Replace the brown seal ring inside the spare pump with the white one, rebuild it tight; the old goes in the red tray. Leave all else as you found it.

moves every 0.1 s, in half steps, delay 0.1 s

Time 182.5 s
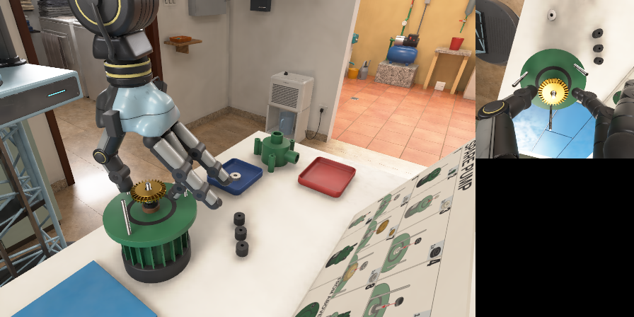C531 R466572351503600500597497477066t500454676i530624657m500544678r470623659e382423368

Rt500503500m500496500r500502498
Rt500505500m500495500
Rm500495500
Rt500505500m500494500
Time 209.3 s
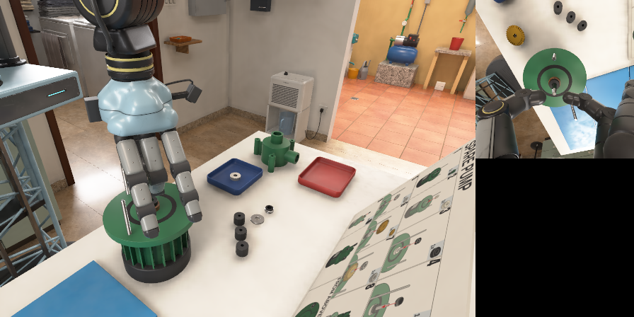C531 R465572350500600500551500414028t500473658i530624657m500524660r470624657e387422375

R500536500
R500524500
R500512500
hold
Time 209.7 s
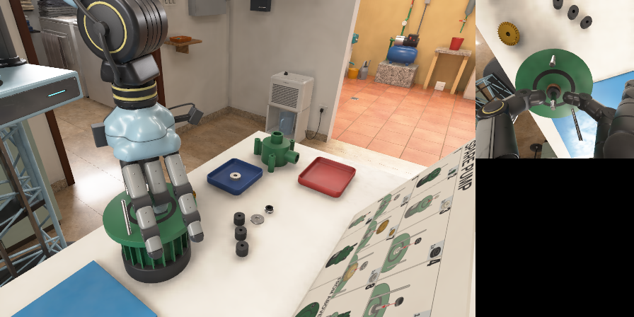C531 R466580350500600500551500414028t500473658i530624657m500524660r470624657e391425372

hold
hold
Rt500504500m500496500
Rt500505500m500495500
Rt500505500m500495500
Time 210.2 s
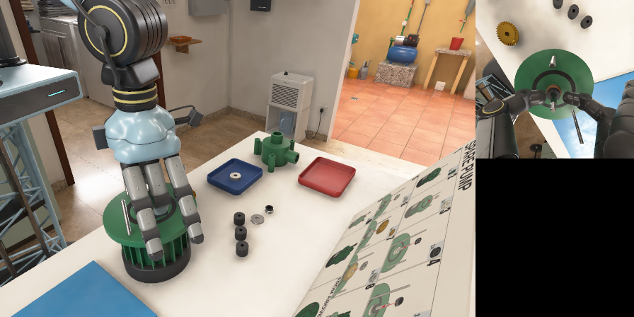C531 R466580350500600500551500414027t500474658i530624657m500524660r470624657e392425372

Rt500504500m500494500
Rt500503500m500495500
Rt500498500m500498500
Rt500500499i500499501m500497498r500499501
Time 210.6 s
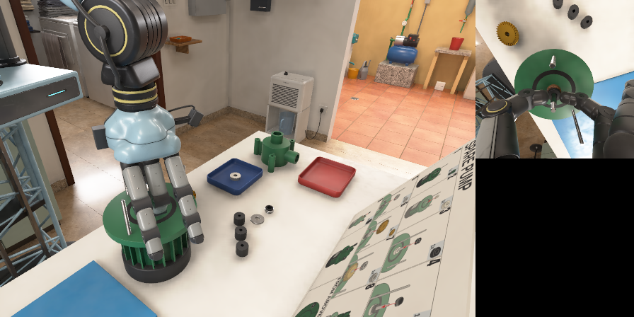C531 R466580350500600500551500414017t500478658i530624657m500518661r470624657e392425372

Rt500502498i500494505m500495497r500494505
R499496502i500493506r500493506
R500488500t500504498i500493506m500495498r500492506
R498478499i500492506r500492506
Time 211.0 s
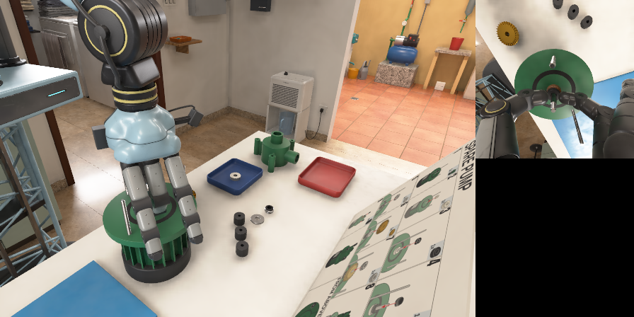C531 R466580350500600500551500414017t500477658i530620661m500517660r470620661e391425372

R498468499i500492506r500492506
R500452500r500492505
R500432500i500494504r500492505
R504426502r500492505e463476522
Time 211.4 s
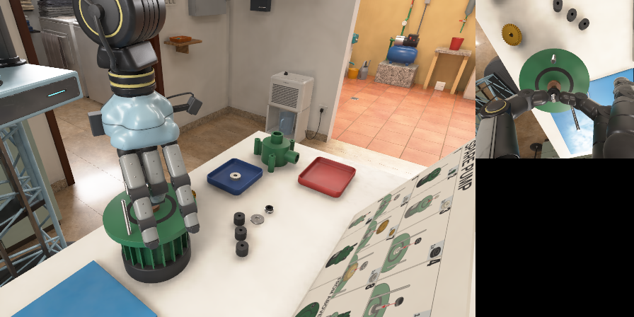C531 R466574350500600500551500414017t500477658i530612668m500517660r470611668e388422375

R510434507r500493504e474482519
R529456518499496502500i500497502r500494503e495492515
R555476534498492499500e519504511
R574496550496490498500e541514506
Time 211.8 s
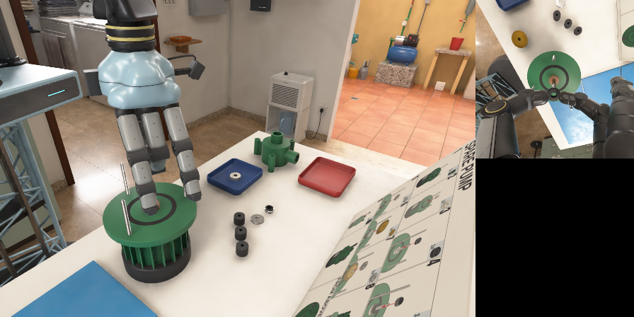C531 R468560352500600500552500415017t500477658i530607670m500517660r470602673e383418380

R585512555496490498500e556522504
R589522559495490497500e563528503
R589530559495490496500
R588534558495490496500
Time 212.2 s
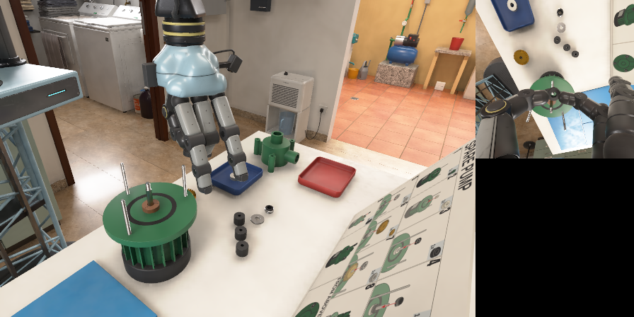C531 R485562363501600497558497419016t500478658i530606671m500517660r470600673e393422380

R586540558497490496500
R586546558497488496500
R582550556495488496500
R579554552496490494500
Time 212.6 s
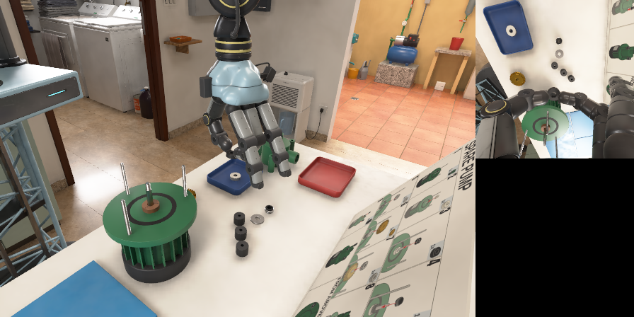C531 R503570375503600495564494423016t500478658i530606672m500517660r470600673e409431382

R577560552496492494500
R575568548498492495500
R569574546497492496500
R559582539497492496500e567564513
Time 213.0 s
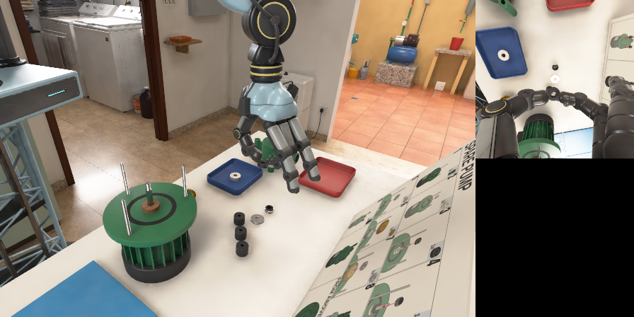C531 R520582386506600493569491428016t500478658i530606672m500517660r470600673e424442386

R550590534498492495500e562566513
R536592523e552562511
R520586514497498496500e542554509
R507570503e531540505
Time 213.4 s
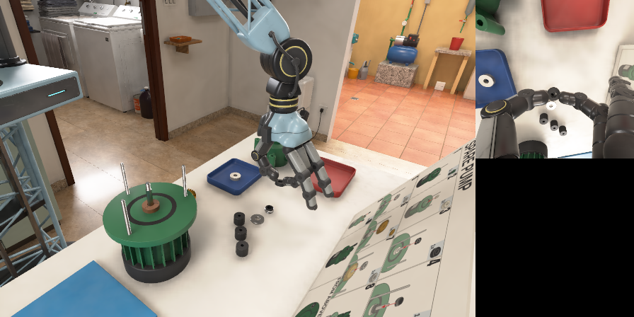C531 R531600393507599492572489431016t500478658i530606672m500517660r470600673e438456389

R500548500e518524504
R498530499e510514502
R498518499e506508501
R501512498e504506500
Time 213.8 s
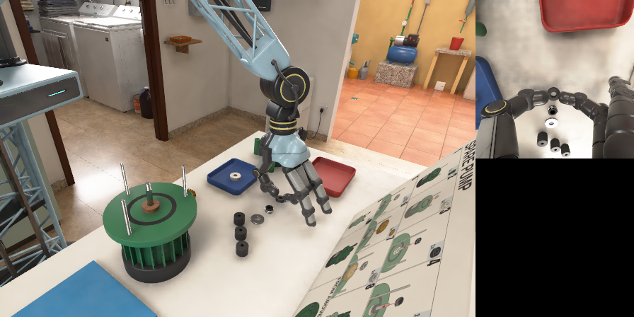C531 R532611394508599491572488432016t500478658i530606672m500517660r470600673e443463389

Re501502498
hold
hold
R498500499500498500500t500502500m500497499
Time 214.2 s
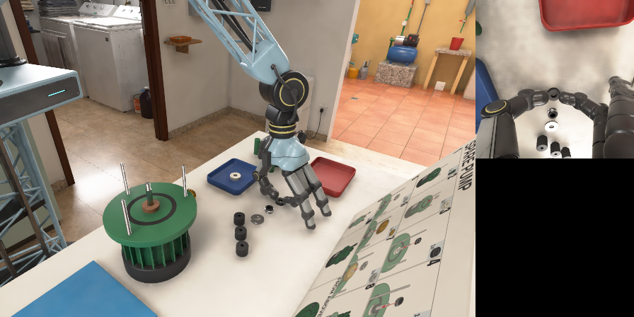C531 R532613394509599491572488432016t500478657i530606672m500517660r470600673e443464389

Rt500499500m500499500
Rm500501500
hold
R500500500500498500500t500498500m500502500
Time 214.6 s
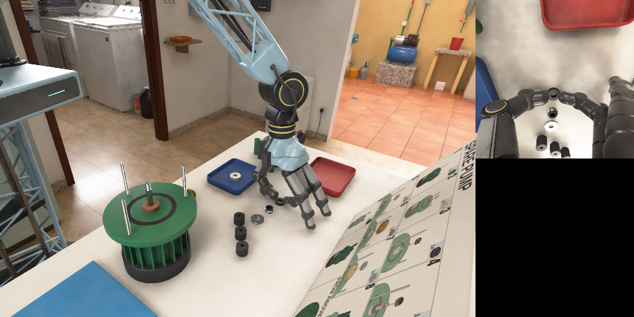C531 R531613394509599491573488432016t500478657i530606672m500517661r470600673e443464389

R500498500t500495500i500509494m500506500r500512493
R500490500500500500500t500492500i500512491m500509499r500515491
R500478500500504500500t500494500i500511492r500515490
R498458499t500497500i500510492m500505500r500512492
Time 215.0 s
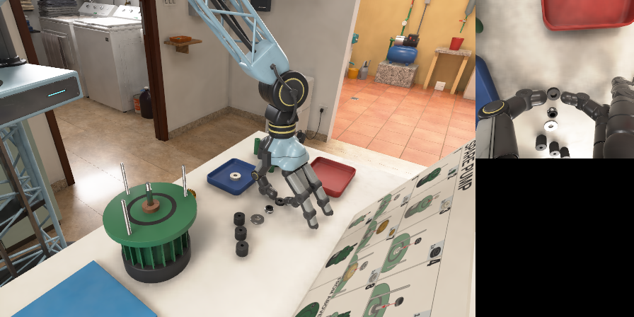C531 R532612394509599491573488433025t500473658i530612667m500522660r470609668e443463389

R494440495i500508493r500509493
R480418486502502501500i500506495r500507494
R463404476504504502500i500504497r500504496
R446400464503506504500i500502498
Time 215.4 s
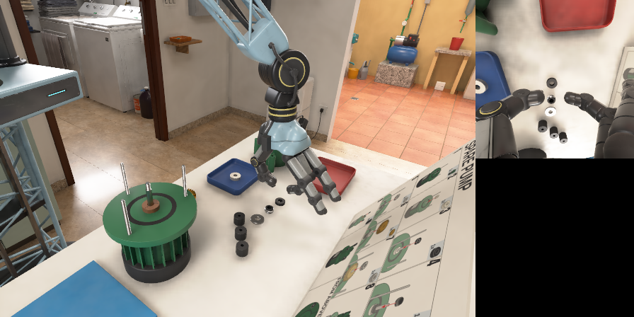C531 R530600393509599491572488431033t500470657i530622659m500527660r470621660e437455389

R433406454503508504500r500502499
R423414448503510504500i500501499
R415422445505510504500i500505496
R411430441504510506500i500505496e415442474
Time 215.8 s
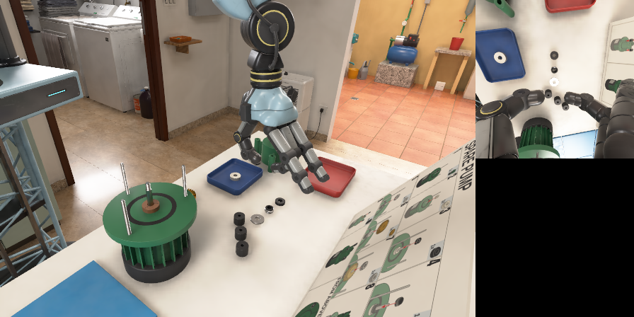C531 R517581384507599493568489427033t500470657i530621660m500527660r470626656e421440385

R408438437506512507500i500502498
R404444436506512507500
R402450437505512504500i500500499
R400456436505512504500
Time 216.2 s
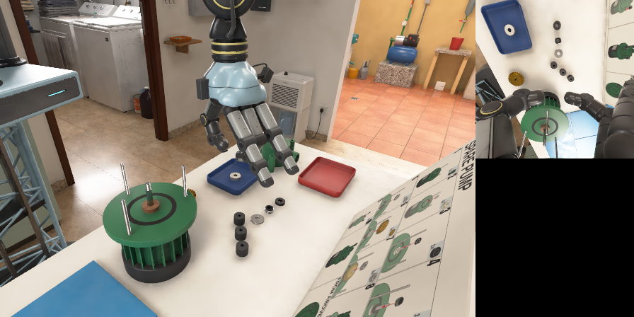C531 R498567371504600495562493422033t500470657i530623659m500527660r470625657e403428381

R399464433506512505500i500504496
R402476435506512507500
R409488440504510506500i500505496
R429504454503508504500i500505496
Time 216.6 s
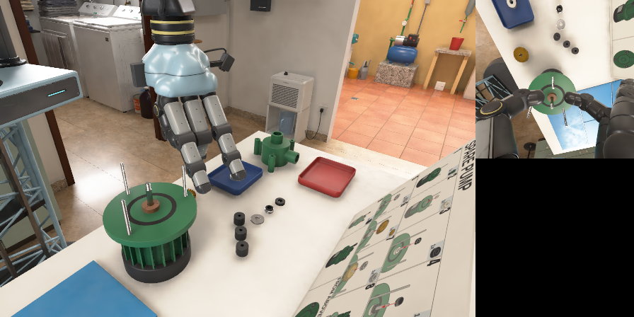C531 R477560358502600498555497417033t500470657i530621660m500527660r470625657e387420381

R450516466503506504500i500503497
R474520481
R490516493501502503500e500506485
Ri500503497
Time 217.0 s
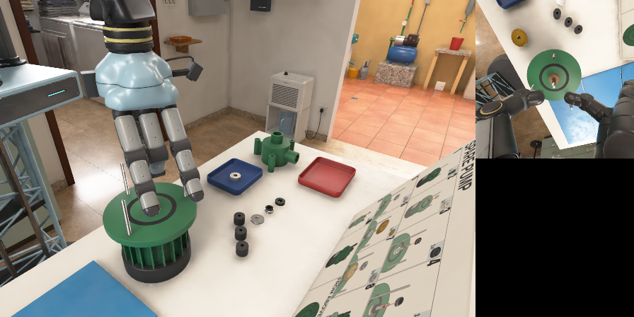C531 R466562350500600500552500414033t500470657i530623659m500527660r470625657e382418379

R498502499
hold
R500500500
R500502500
R500510500
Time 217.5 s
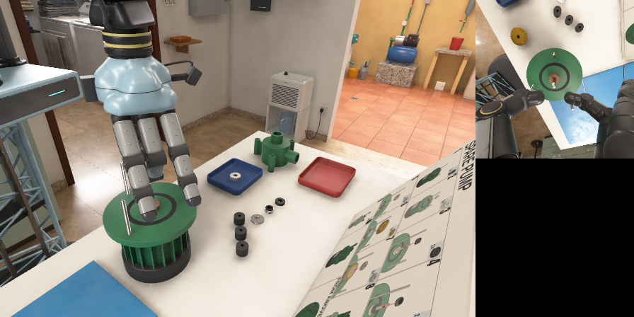C531 R466563350500600500551500414033t500470657i530622659m500527660r470625657e382419378

R500522500
R500534500
R500546500
R499554502
